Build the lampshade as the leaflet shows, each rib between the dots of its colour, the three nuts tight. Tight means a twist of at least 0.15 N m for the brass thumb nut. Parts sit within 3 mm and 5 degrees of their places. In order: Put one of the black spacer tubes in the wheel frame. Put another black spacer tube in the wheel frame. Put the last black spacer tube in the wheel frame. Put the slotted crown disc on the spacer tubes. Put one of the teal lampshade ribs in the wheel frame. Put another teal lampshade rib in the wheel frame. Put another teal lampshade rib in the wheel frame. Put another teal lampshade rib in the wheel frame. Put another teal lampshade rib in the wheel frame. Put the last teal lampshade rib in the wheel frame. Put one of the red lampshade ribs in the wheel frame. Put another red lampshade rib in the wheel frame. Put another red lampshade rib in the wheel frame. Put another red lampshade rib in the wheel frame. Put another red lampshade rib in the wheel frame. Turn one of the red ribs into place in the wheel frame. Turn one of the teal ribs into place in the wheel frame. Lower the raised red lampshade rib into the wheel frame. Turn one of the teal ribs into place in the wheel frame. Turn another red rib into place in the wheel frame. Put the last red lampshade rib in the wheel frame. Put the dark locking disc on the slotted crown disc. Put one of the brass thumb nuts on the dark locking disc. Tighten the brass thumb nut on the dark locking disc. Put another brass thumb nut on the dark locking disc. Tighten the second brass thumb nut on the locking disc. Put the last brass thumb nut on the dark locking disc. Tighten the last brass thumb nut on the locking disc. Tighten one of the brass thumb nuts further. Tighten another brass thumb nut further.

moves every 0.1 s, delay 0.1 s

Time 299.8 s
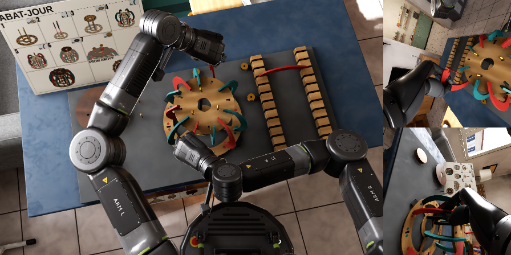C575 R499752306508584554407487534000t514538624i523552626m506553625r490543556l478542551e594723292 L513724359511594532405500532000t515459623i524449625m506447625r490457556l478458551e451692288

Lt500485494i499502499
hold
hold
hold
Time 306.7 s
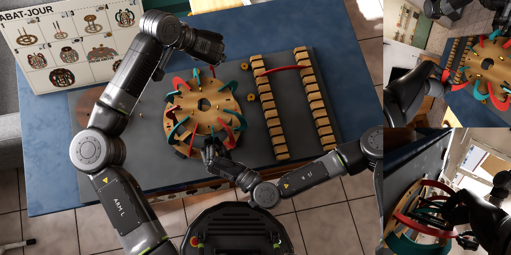C575 R516757309484532594401496485000t515538624i524552625m506554625r490540559l479540554e618717294 L513724359511594532405500532000t515459623i524449625m506447625r490457556l478458551e451692288

R501487494488500499500
R501487494486500499500
R501488495484500499500r500501499l500501498
R501488496483500500500e503476505
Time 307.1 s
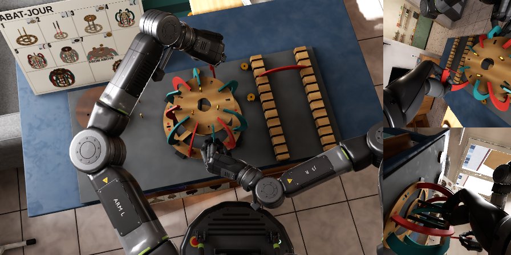C575 R516753306485548586401494486000t515538624i524552625m506554625r490541557l478541552e620711295 L513724359511594532405500532000t515459623i524449625m506447625r490457556l478458551e451692288

R501487496483500500500e504475505
R501488497484498499500r499501499
R501490498484496498500
R500492500485494498500
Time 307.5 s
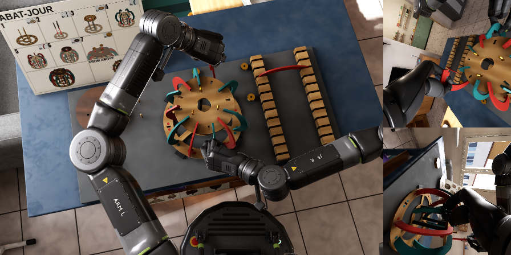C575 R516750305484567572401492485000t515538624i524552625m506554625r490542556l478541551e622700297 L513724359511594532405500532000t515459623i524449625m506447625r490457556l478458551e451692288

R499495500486492499500
R499499501489492499500
R500502501492494500500
R500502500495496500500
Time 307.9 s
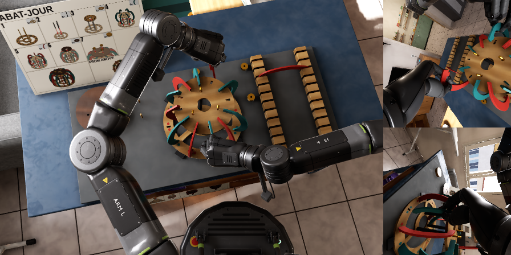C575 R516749305479580557403491477000t515538624i524552625m506554625r490542556l478541551e624692297 L513724359511594532405500532000t515459623i524449625m506447625r490457556l478458551e451692288

R501500499
hold
hold
hold
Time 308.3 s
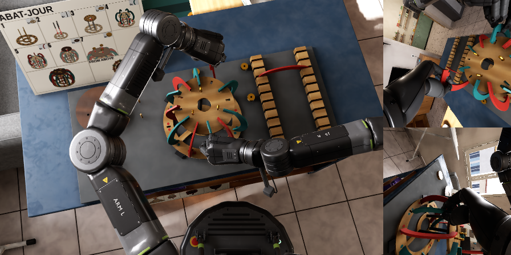C575 R515750305477581554404490475000t515538624i524552625m506554625r490542556l478541551e624690297 L513724359511594532405500532000t515459623i524449625m506447625r490457556l478458551e451692288

hold
Rt503518493i497491496r500501500
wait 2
R500499499500504500500
R499500499499507500500
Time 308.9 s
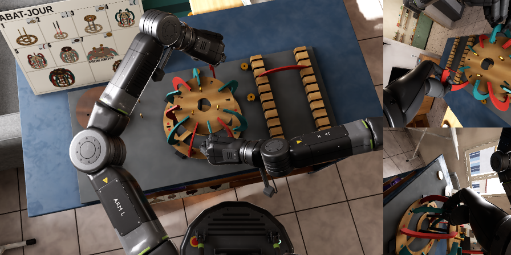C575 R515750305478581554404490475000t515538624i524553625m506554625r490543556l478541551e623691297 L513724359511594532405500532000t515459623i524449625m506447625r490457556l478458551e451692288

R499501499499506500500
R500502499500505501500
hold
R501500499500501500500
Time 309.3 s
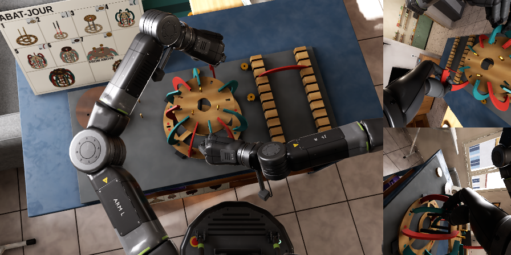C575 R515751305482582555402489484000t515538624i524553625m506554625r490543556l478541551e622695298 L513724359511594532405500532000t515459623i524449625m506447625r490457556l478458551e451692288

hold
hold
hold
hold
hold
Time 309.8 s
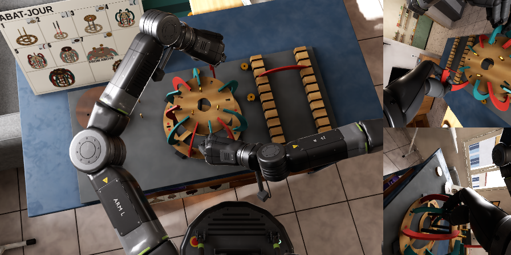C575 R515751305482582555402490484000t515538624i524553625m506554625r490543556l478541551e622695298 L513724359511594532405500532000t515459623i524449625m506447625r490457556l478458551e451692288

R501500498500498500500
R502502498500497499500
R502502499
R501502499
hold
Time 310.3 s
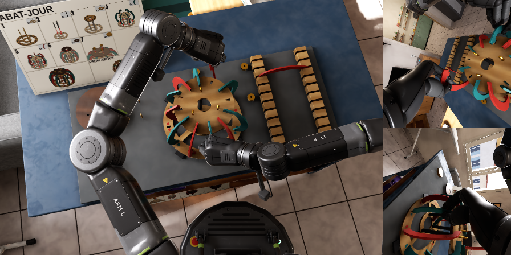C575 R515752305482582554402491481000t515538624i524553625m506554625r490543556l478541551e622694298 L513724359511594532405500532000t515459623i524449625m506447625r490457556l478458551e451692288

R501501499
R501501499
hold
hold
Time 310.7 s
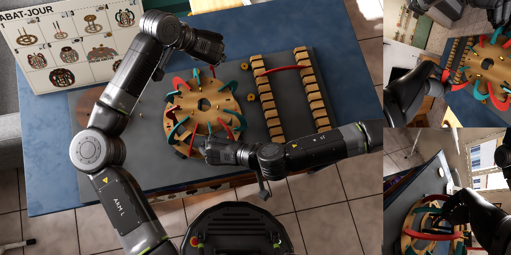C575 R515753305482582554402491481000t515538624i524553625m506554625r490543556l478541551e622695298 L513724359511594532405500532000t515459623i524449625m506447625r490457556l478458551e451692288

hold
hold
Ri497490496m500493497
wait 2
R501500499
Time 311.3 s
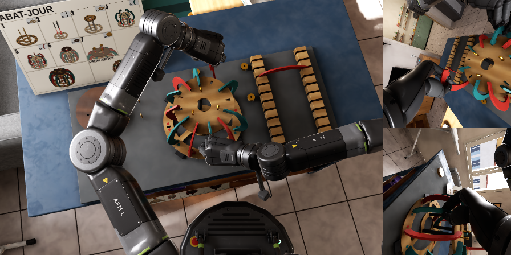C575 R515753305482582554402491481000t515539624i522553626m506554625r490543556l478541551e622695298 L513724359511594532405500532000t515459623i524449625m506447625r490457556l478458551e451692288

hold
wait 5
R501500499
R501502499
R501503499
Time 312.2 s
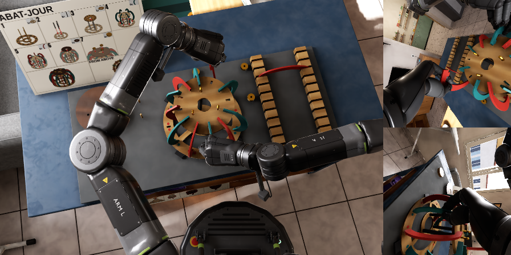C575 R515753305482582554402490481000t515539624i522553626m506554625r490543556l478541551e622696298 L513724359511594532405500532000t515459623i524449625m506447625r490457556l478458551e451692288

R501502499t502513496i499492497m500495498
R501501499t501504499i500497499m500498499
Rt500499500i500501500m500501500
Rt500499500i499502500
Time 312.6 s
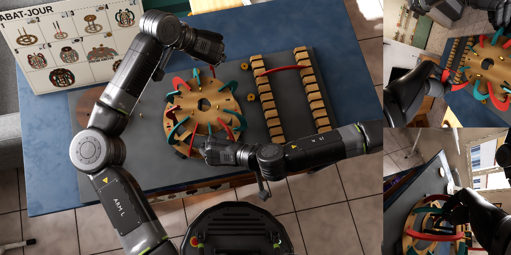C575 R515754304482582554402490481001t514538625i523553626m506554626r490543556l478541551e622697297 L513724358511594533405500532000t515459623i524449625m506447625r490457556l478458551e451692288

Rt500499500i500502500m500502500
Rt501498500i500502500m500503500
Rt501495500i500506500m500506500r500499501l500499501
Ri500506500r500498504l501497503
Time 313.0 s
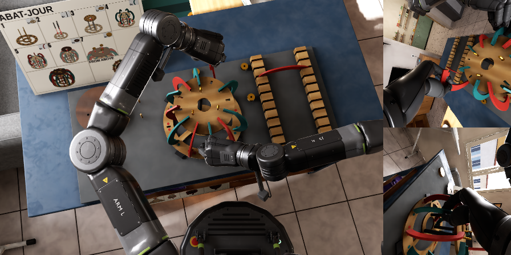C575 R515755305482582554402491481006t515535625i523556626m506557626r490543556l478541551e622697297 L513724359511594532405500532000t515459623i524449625m506447625r490457556l478458551e451692288

Rt500498500i501504500l500499504
R501498498r500499507l501499503
R502494493l501500505 L504498498503502499500
R503489487r500500504 L507498497506505499500
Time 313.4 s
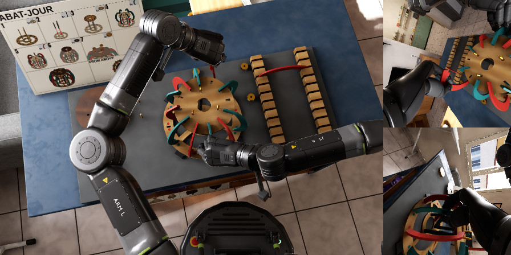C575 R515755304482582554402491481014t515532625i523561626m506562626r490540562l478539555e622697297 L513724359511594533405500532000t515459623i524449625m506447625r490457556l478458551e451693288

R505482480r500500502l500500503e501491500 L511498496509508499500
R509477478500501501500t500498500i500502500m500502500e506485500 L514497495511510499500
R520472489495505502500t500497500i500503500m500503500r500500501l500500501e519481496 L515497495512511498500
R531470506490509503500e534479490 L515498494513511498500
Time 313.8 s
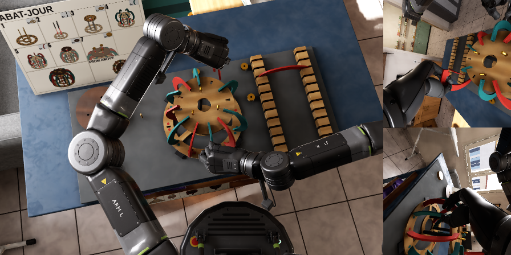C575 R518747297481582554402489483016t515531625i524562626m506563626r490540565l478539559e626691297 L518723358517588544410496543000t515459623i524449625m506447625r490457556l478458551e449695287

R539470520487512504500e544476484 L515498494513511498500
R541470526486513505500e547472480 L515499493513511499500
R542470528486514505500 L514501491513511499500
R542470528486514505500 L513501488513511498500
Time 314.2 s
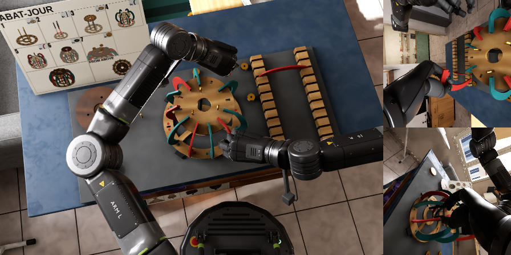C575 R534735305484590541402482503020t515529625i524564626m506565626r490541566l478539559e645681289 L524723356527578556418489556000t515459623i524449625m506447625r490457556l478458551e448697285

R542470528485514505500 L512501486513511498500
R542471528485514505500 L512502483513512498500
R540471530485514505500 L512504481512512498500
R536471533484515505500 L513504479512511498500
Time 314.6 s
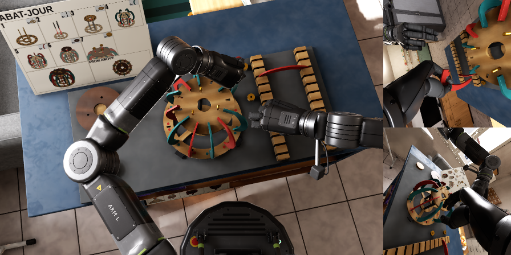C575 R551723316484596524406477526020t515529625i524564626m506565626r490541566l478539559e658674278 L529723350539566564428479566000t515459623i524449625m506447625r490457556l478458551e444702282

R522472540482517506500 L512505478513511498500
R507474546481518506500 L511506478513511498500
R490479549481517506500e470493522 L510506478513511498500
R479487547483516505500 L509505478512511498500e492507492
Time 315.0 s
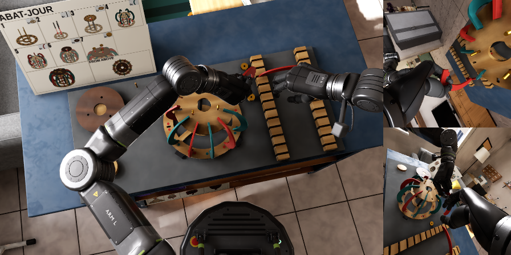C575 R559712333478598503418480554020t515529625i524564626m506565626r490541566l478539559e654672281 L535725342551552568438468572000t515459623i524449625m506447625r490457556l478458551e440707278

R478502535488513504500 L508504481510510499500
R483516521493509503500 L506501486507507499500
R492523508497504501500 L505501491
R498519501499501500500 L503500496501501500500
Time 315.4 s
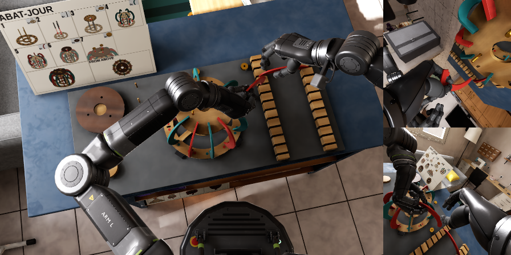C575 R551715346473596491429486569020t515529625i524564626m506565626r490541566l478539559e644674288 L538727335560543567446460574000t515459623i524449625m506447625r490457556l478458551e438708276

R501510499
R500504498
hold
hold
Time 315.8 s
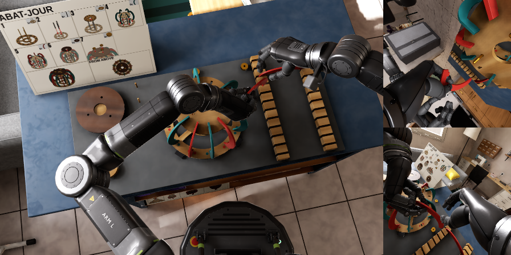C575 R550719346473596490429487569020t515529625i524564626m506565626r490541566l478539559e644675288 L539727335560543567446460574000t515459623i524449625m506447625r490457556l478458551e439708276

hold
hold
hold
R498506497500500501500
R496513495
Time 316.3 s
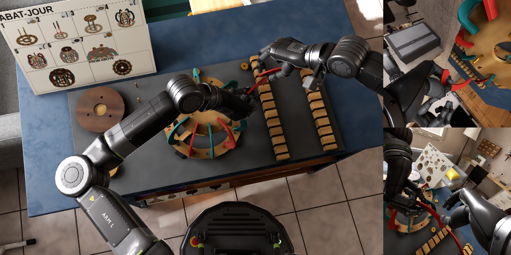C575 R550720346472596491429486569020t515529625i524564626m506565626r490541566l478539559e644676288 L539727335560543567446460574000t515459623i524449625m506447625r490457556l478458551e439708276

R496517495
R497517495
R497517495
R498515495t500504500i500496500m500496500e499502500
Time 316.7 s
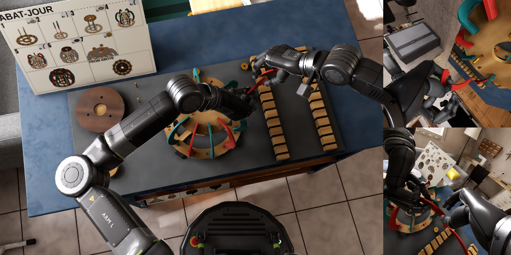C575 R548727344472596490429486569020t515529625i524564626m506565626r490541566l478539559e644679289 L539727335560543567446460574000t515459623i524449625m506447625r490457556l478458551e439708276

R498509497t500507500i500494500m500494500
R500503499500501500500i500494500m500494500
Rt500506500i500494500m500494500
Rt500505500i500494500m500494500
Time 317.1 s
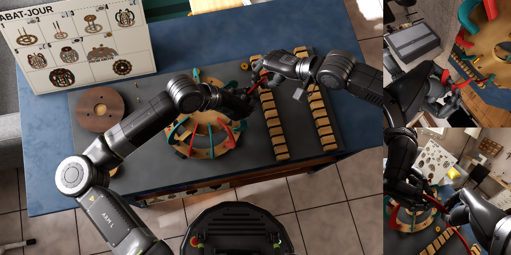C575 R548730344472596490429486570006t515536625i524557626m506558626r490541566l478539559e644679289 L539727335560543567446460574000t515459623i524449625m506447625r490457556l478458551e439708276

Rt500505500i500494500m500494500
Rt500502499i500498499m500498499
Rt501509496i499496497m499496497r500500499l501500499
R500499498t502515494i498493497m499494496r500500497l501500497
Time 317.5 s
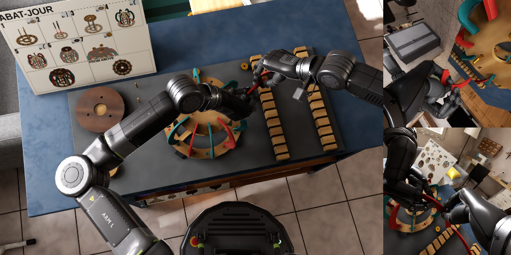C575 R548730344472596490430486570002t515538625i524555626m506555626r490541566l479539559e644679289 L539727335561543567446460574000t515459623i524449625m506447625r490457556l478458551e439708276

Rt502518493i498491497m499492496
Ri498491497r500500497l501500497
Rr500500497
Rl500501498
Rr500500497l500500498
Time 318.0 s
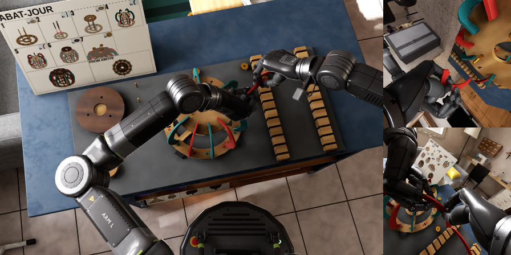C575 R548730344472596490430486570000t515539624i524554626m506554625r490540560l479540554e644679289 L539727335561543567446460574000t515459623i524449625m506447625r490457556l478458551e439708276

hold
Rr500501497l500501498 Li499503499m499512494
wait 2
Rr500501498l500501499 Lt500492498i500501500m499506497
Lt499500500i501500500m499500500
Lt500501500i500499500m500499500
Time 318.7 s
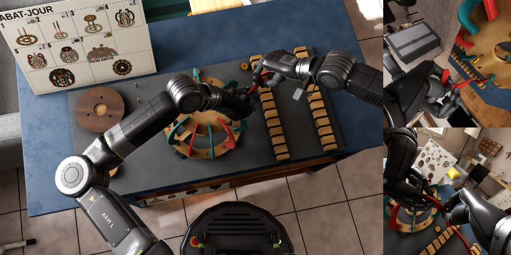C575 R548730344472596490430486570000t515539624i524554626m506554625r490542557l478541552e644679289 L539727335561543567446460574000t516459624i524449625m507446625r490457556l478458551e438708276

Lt500502500i500498500m500498500
Ri498491496r499501499 Li500497500m500498500
Lt500503500i500497500m500498500
R500499499 Lt500509500i500490500m500491500r500500503l500501503
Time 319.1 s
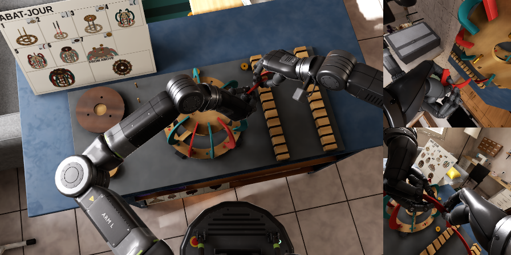C575 R548730344472596490430486570000t515539624i524554625m506554625r490542556l478541551e644679289 L539727335560543567446460574002t515462624i524446625m507444625r490457556l478458551e439708276

L500499499499500500500i500489500r500501504
L500496499493499498500t500507500r500502507l501502506
L500494499486497496500l500501503
L501493499483496495500r500499503l500500503
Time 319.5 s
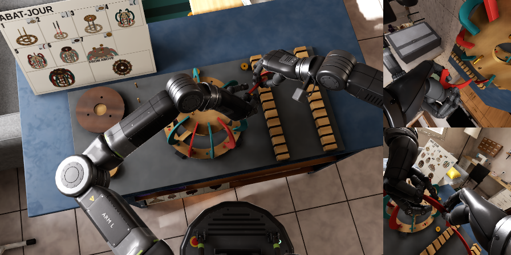C575 R548730344472596490429486570000t515539624i524554625m506554625r490543556l478541551e644679289 L538727335561546565445466576020t515470624i524435625m507435625r490459562l478460556e439708276

L501494499482496495500r500500502l500500502
L500493499482496495500r500500502
L499493499482496495500
L500493499483496494500r500501501l501500501e503499503
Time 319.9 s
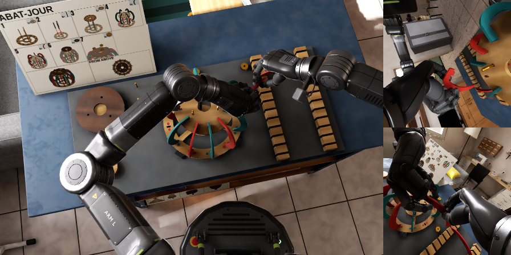C575 R548730344472596490429486570000t515539624i524554625m506554625r490543556l478541551e644679289 L538725334561557555438490578021t515471624i524435625m507435625r490459565l478460558e441709278

L500494499484496495500r500501501
L500496499490497497500l500501501
L501498499496499499500l500501501
hold
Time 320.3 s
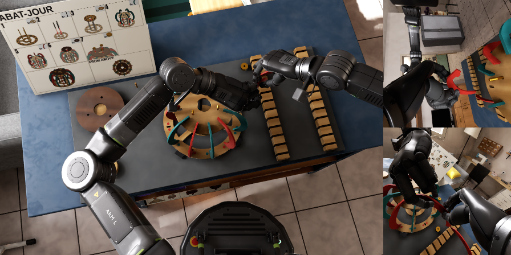C575 R548730344472596490429486570000t515539624i524554625m506554625r490543556l478541551e644679289 L538723334562563546435509575021t515471624i524435625m507435625r490460566l478461559e442709279

hold
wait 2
L502501500
L504503501501499501500
L505504502501498502500
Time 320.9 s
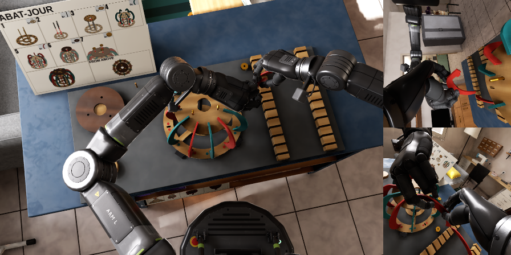C575 R548730344472596490429486570000t515539624i524554625m506554625r490543556l478541551e644679289 L539724335561564547434508575021t515471624i524435625m507435625r490460566l479461560e443709279

L505503502
L504501501500499501500
Lt500498500i500502500m500503500
Lt500496500i500504500m500505500
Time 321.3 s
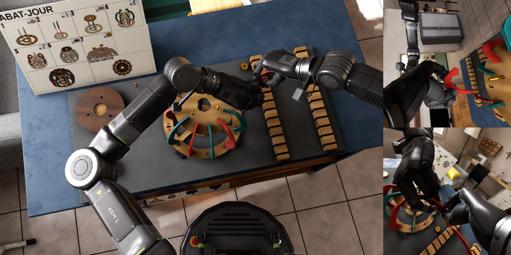C575 R548730344472596490429486570000t515539624i524554625m506554625r490543556l478541551e644679289 L540725336559565548433507574021t516471624i524435625m507436625r490460566l479461560e444709280

Lm500505500
Lt499497500i500504500m500505500
Lt499497500i500504500m500505500
Lt500497500i500504500m500505500
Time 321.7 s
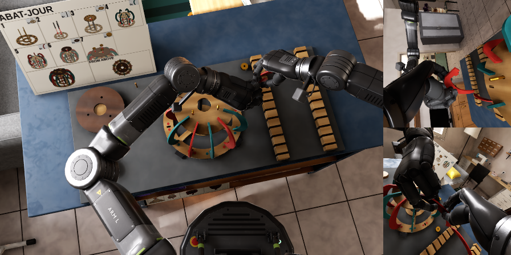C575 R548730344472596490429486570000t515539624i524554625m506554625r490543556l478541551e644679289 L540725336559565548433507574010t515467624i524440625m507442625r490460566l479461560e444709280

Lt500497500i500504500m500505500
Lt500497500i500504500m500506499
Lt500497500i500504500m500501499
Lt500501500i500505500
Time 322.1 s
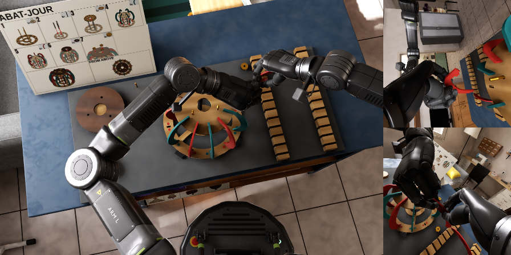C575 R548730344472596490430486570000t515539624i524554625m506554625r490543556l478541551e644679289 L540725336559565548433507574003t515464624i524445625m507446626r490460566l479461560e444709280

Lt500499500i500502500m499502499
Lt501493498i499502499m499506498r500500499l500500499
Ri497490496 Lt501486495i498504497m499508497r500500497l501500497
Rt502513495i498492497m500495497 Lt502483494i498507497m499509497
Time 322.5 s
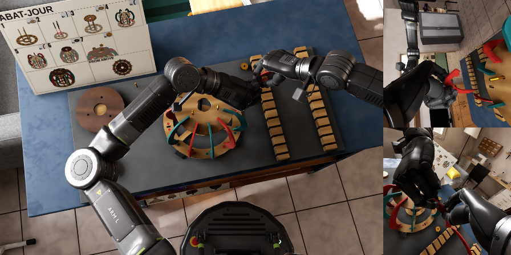C575 R548730344472596490430486570000t515539624i524554625m506554625r490543556l478541551e644679289 L540725336559565548433507574001t515463624i524447625m506447625r490460565l479461558e444709280

Rt500504499i499497499m500498499 Lm499508496r500500497l501499497
Rt500499500i500501500m500501500 Lm499509496r500500497l501499497
Rt500499500i500501500 Lr500500497
Rt500498500i500502500m500502500 Lr500500497l500500498
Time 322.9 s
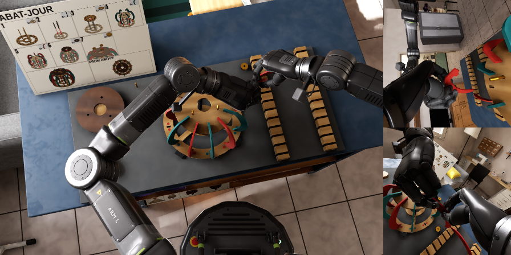C575 R548730344472596490429486570003t515537624i524556626m506556626r490543556l478541551e644679289 L540725336559564548433507574000t515462624i524447625m506448625r490460561l479460555e444709280

Rt500498500i500502500m500502500
R501497499t500494500i500506500m500506500r500499501l500499501 Lt501484494r500499497l500500498
R502488500t500495500r501497503l500499504
R505480501500501500500r500498506l500499503
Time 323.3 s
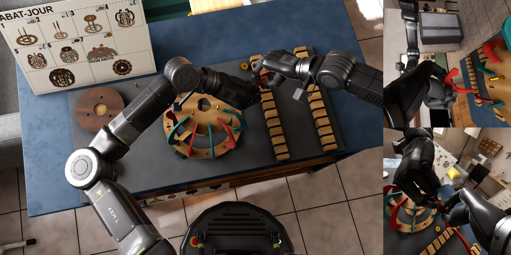C575 R548729344472596490429486570013t515532624i524561626m506561626r490541557l478540553e644678289 L540725336559565548433507574000t515462624i524447625m506448625r490460558l479460552e444709280

R513481497500510501500r500499504l501499506 Lr499499499l500499499
R522490491499520502500r500500503l501499504
R525502484499524502500r500500502l501499504
R524512481499525503500r500500502e521499485 Lt501485494r500498499l500499499
